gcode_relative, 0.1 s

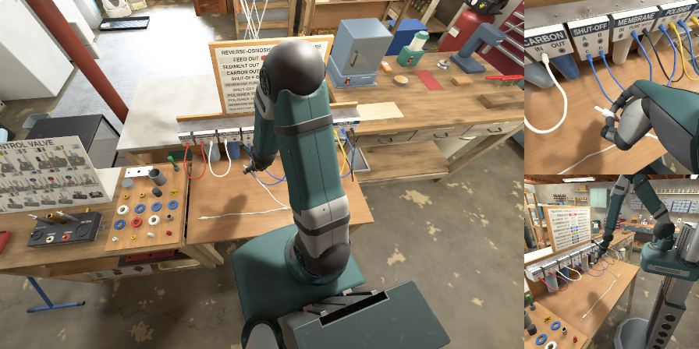R 474 63 234, 11 59 -80, 44 -75 -49, 1, tips 17 35 106, 19 56 108, 7 45 63. Base. Head -18 58. Camera 5 152 980, 50 -16 -85, -31 -95 0

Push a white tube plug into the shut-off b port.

G91 G1 X19.5 Y-16.8 Z-2.0 A1.3 B1.6 C-6.5 S0.0
